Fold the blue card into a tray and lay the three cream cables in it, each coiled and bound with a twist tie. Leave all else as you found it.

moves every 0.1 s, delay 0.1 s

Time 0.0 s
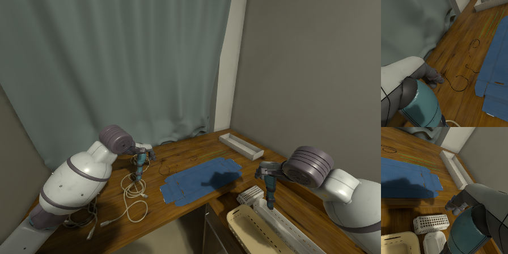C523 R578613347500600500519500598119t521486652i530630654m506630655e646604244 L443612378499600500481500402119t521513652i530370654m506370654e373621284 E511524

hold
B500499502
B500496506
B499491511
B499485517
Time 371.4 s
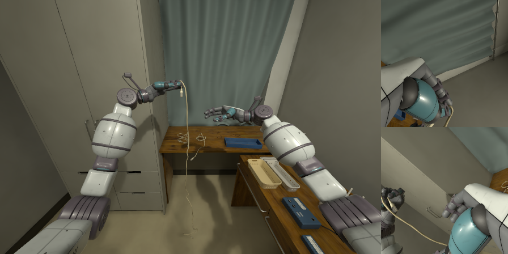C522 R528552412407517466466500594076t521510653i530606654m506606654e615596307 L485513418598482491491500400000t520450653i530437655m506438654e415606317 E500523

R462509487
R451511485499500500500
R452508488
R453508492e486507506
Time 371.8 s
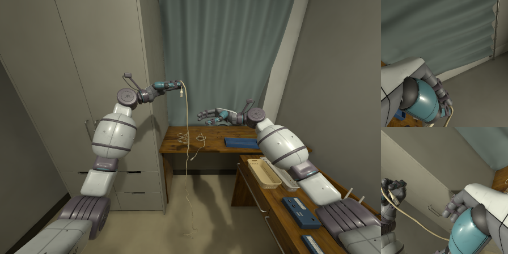C522 R516555408407516466466500594076t521510653i530606654m506606654e613600307 L485513418598482491491500400000t520450653i530437655m506438654e415606317 E500523

R454507496e483504508
R455505498e481503509
R457504498e481503509
R472505498e488503505
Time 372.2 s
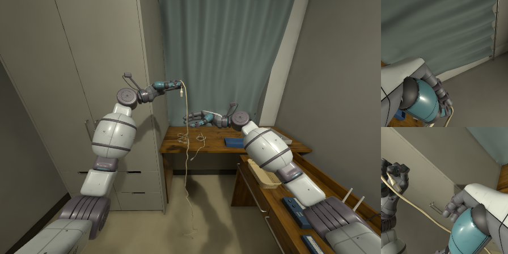C522 R496558406407516466466500594076t521510653i530606654m506606654e605602310 L485512418598482491491500400000t520450653i530437655m506438654e415606317 E500523

Re496501502
hold
Rt500504500i500497500m500498500
Rt500507500i500494500m500495500
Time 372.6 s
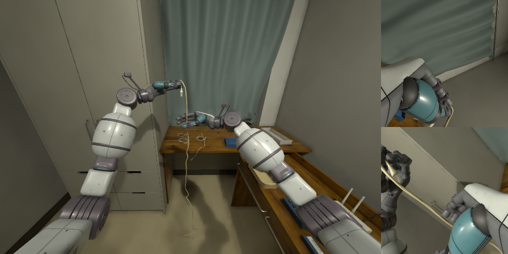C522 R489559405407516466466500594076t521510653i530606654m506606654e603603311 L485512418598482491491500400000t520450653i530437655m506438654e415606317 E500523

hold
Rt500505500i500494500m500495500
Rt500504500i500495500m500495500
Ri500495500m500495500
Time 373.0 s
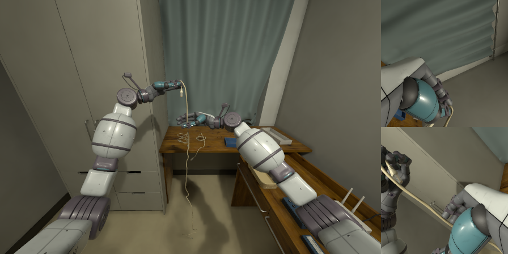C522 R489559405407516466466500594065t522516653i530601654m506602655e603603311 L485513418598482492491500400000t520450653i530437655m506438654e415606317 E500523

Rt500503500i500495500m500495500
Rt500503500i500496500m500495500
Rt500504500i500496500m500495500
Rt500504500i500496500m500495500
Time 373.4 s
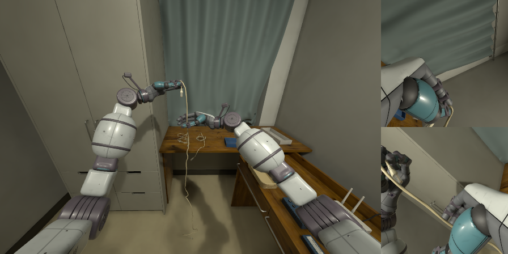C522 R489559405407516466466500594056t522519653i530595654m506596655e602603311 L485513418598482491491500400000t520450653i530437655m506438654e415606317 E500523

Rt500504500i500496500m500495500
Rt500504500i500496500m500495500
Rt500504500i500496500m500495500
Rt500504500i500496500m500495500
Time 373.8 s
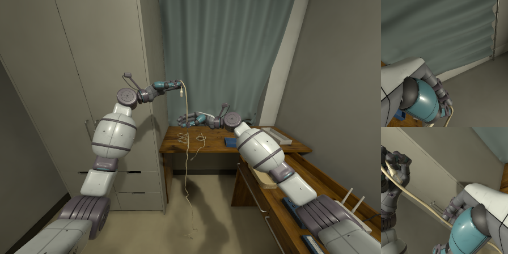C522 R489559405407516466466500594045t522524653i530590654m506589655e603603311 L485513418598482492491500400000t520450653i530437655m506438654e415606317 E500523

Rt500504500i500496500m500495500
Rt500504500i500496500m500495500
Rt500504500i500496500m500495500
Rt499504500i500497500m500495500
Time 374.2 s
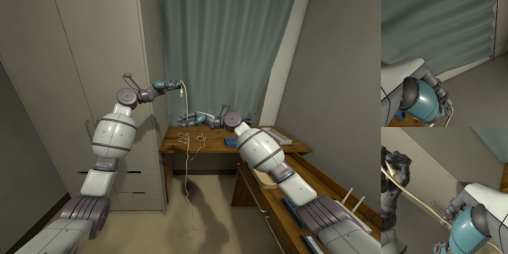C522 R489559405407516466466500594035t522529653i530585654m506583655e603603311 L485513418598482492491500400000t520450653i530437655m506438654e415606317 E500523

Rt499504500i500496500m500495500
Rt500504500m500495500
Rt500505500i500496500m500495500
Rt500505500i500496500m500495500
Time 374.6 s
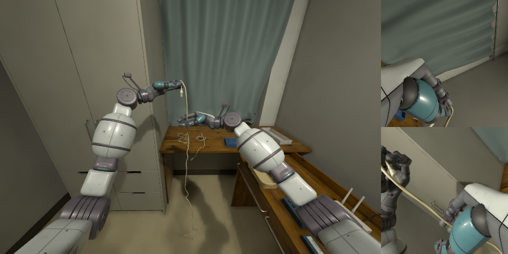C522 R489559405407516466466500594025t521533653i530580654m506577655e603603311 L485513418598482492491500400000t520450653i530437655m506438654e415606317 E500523

Rt500505500m500495500
Rt500505500i500496500m500495500
Rt500505500i500496500m500495500
Rt500505500i500496500m500495500
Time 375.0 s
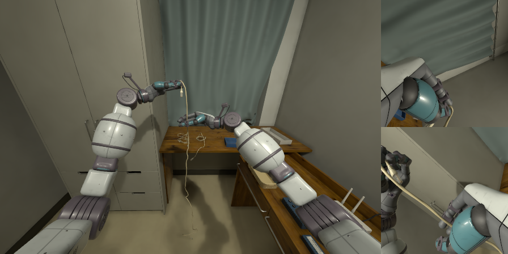C522 R489559405407516466466500594015t521539653i530577654m506571655e603603311 L485513418598482492491500400000t520450653i530437655m506438654e415606317 E500523

Rt500505500i500496500m500495500
Rt500505500i500496500
Rt500505500i500496500
Rt500505500i500496500
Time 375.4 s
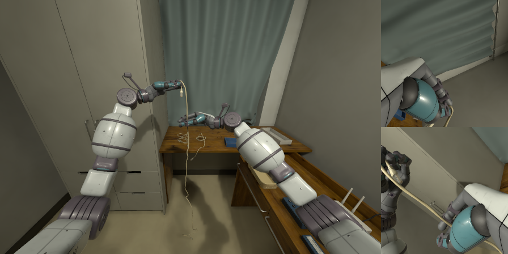C522 R489559405407516466466500594003t522545653i530571654m506565655e603603311 L485513418598482492491500400000t520450653i530437655m506438654e415606317 E500523

Rt500505500i500496500
Ri500495500
Rt500508497i500495498m500497498
Rt501517494i500489496m500495497
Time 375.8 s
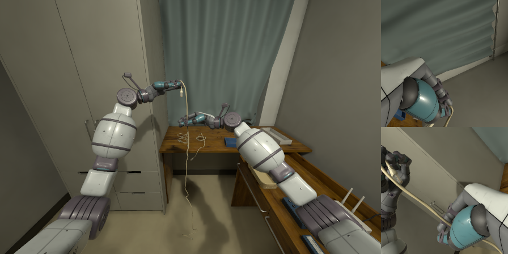C522 R489559405407516466466500594000t522550654i530567655m506564655e603603311 L485513418598482492491500400000t520450653i530437655m506438654e415606317 E500523

Rt502519493i499488495m500494497
Rt502515494i499490496m500496498
Rt501506498i500495498m500499500
Rt500500499i501499500m500502501
Ri501500500
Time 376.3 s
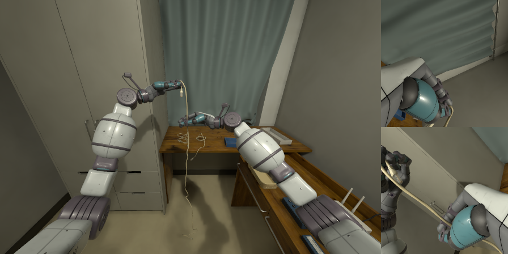C522 R489559405407516466466500594000t521553652i530566654m506562653e603603311 L485513418598482492491500400000t520450653i530437655m506438654e415606317 E500523

Rt500500499m500501500
hold
Rt500502500
Ri499499499
hold
Ri500498499
hold
Ri500498500
hold
Rt501502499i499497499
hold
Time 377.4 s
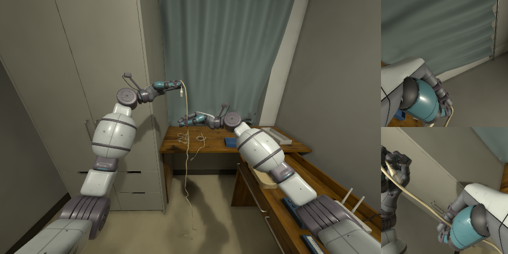C522 R489559405407516466466500594000t521552653i530567655m506563654e603603311 L485513418598482492491500400000t520450653i530437655m506438654e415606317 E500523

hold
R487493486503500493500t501503500 L484510510501500512500
R475485472506500485500 L470520519502500522500
R470471467508500479500 L468526522502500524500
R472466469508501476500t501508497i500494498m500495499 L482535520502500520500
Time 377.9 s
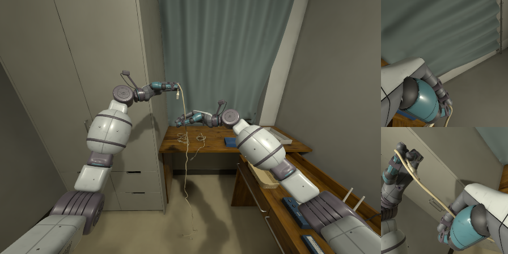C522 R484556400409526467466500594000t521552653i530566654m506563654e604597312 L479517421600497491491500400000t520450653i530437655m506438654e408600318 E500523

R477456474509501475500t503520492i499486495m501491497 L500542520501500515500
R479452479509501475500t505531485i499478490m501487494 L515544519501499511500
R472460486507502481500t505532485i499478490 L527537515501498507500
R465477493503502491500t505531485e475463517 L531521508501496502500
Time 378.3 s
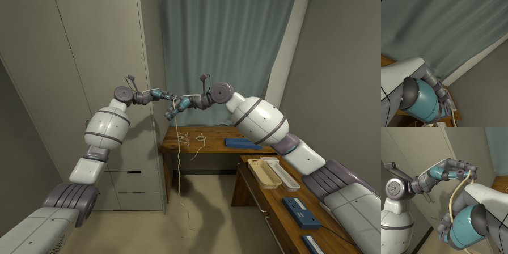C522 R476543391421555473467500594000t521554652i529566654m506561654e605572322 L477532429598518491491500400000t520450653i530437655m506438654e406596320 E500523

R467507501498500506500 L526493499500493494500
R477532508495497519500 L519469492500490487500
R491550516493497524500m503492496 L511457487500491480500
R500549521492498525500 L506454483500494476500
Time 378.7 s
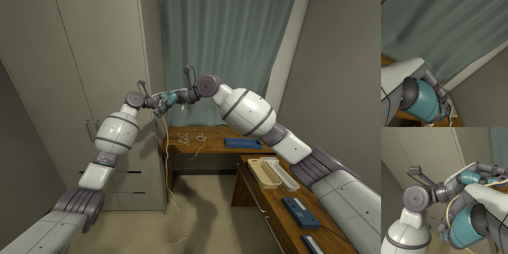C522 R463542390422556473468501595000t520555652i529566654m504557652e597572326 L488534431599514500500501400000t520450653i530437655m506438654e412601319 E500523

R503547523492499525500 L500455481499496473500
R503545522492500523500e487562479 L496458480499497473500
R502531514495501515500m500491495 L496473486500499481500
L498489494
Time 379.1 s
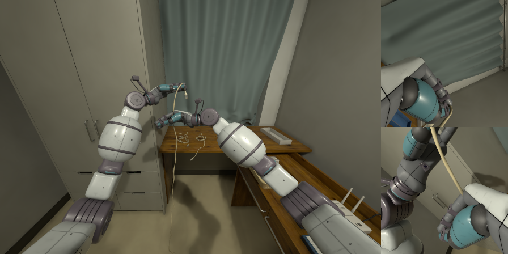C522 R462559398409524466465500594000t521555652i529566654m507558653e592599318 L489514424598479507507499400000t520450653i530437655m506438654e419610316 E500523

R501501502m501492495
Rt503514495i500488495m502502499
R500503500499500500500t503512495i501490496m502503500
Rt502508496i501493497m501503500
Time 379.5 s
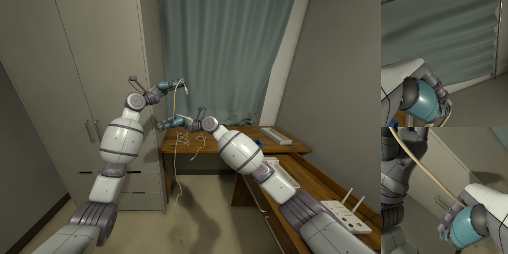C522 R462562399408519467466499594000t520555652i529566654m505557652e591603316 L488511422596472507507499400000t520450653i530437655m506438654e421612316 E500523

Rt501509496i500491497m500501500
Rt500505497i499494498m499501500
Rt499498500i500499500m499504502
Rt499497500i500499500
